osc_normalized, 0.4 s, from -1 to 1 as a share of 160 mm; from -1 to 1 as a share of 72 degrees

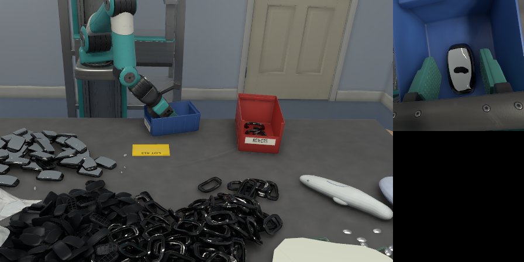R 472 195 43, -18 67 -73, 97 26 0, 56. Camera 1950 74 784, -87 13 -47, 11 99 6

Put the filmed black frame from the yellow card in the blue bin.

[0.033, -0.129, 0.467, 0.000, 0.000, 0.000, -0.18]
